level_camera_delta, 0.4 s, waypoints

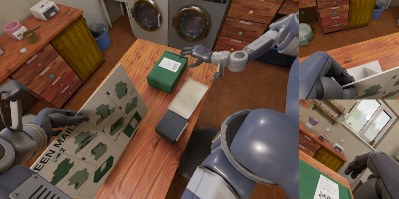R 133 567 543, -54 76 35, -64 -65 41, 52, tips 15 13 125, 24 80 126, 6 81 125, -10 40 66, -21 39 59. L -233 360 156, 48 79 37, 82 -26 -51, 0, tips 15 -39 124, 22 -51 126, 4 -51 124, -12 -51 120, -27 -49 109. Base. Camera 1550, -9 87 49, 99 10 0

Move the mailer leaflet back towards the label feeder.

R500500500t501501500i500500500m500501500r500500500l500500500 L502594510498511497500t504466482i496522490m500506497r500501499l501502499 B500500500
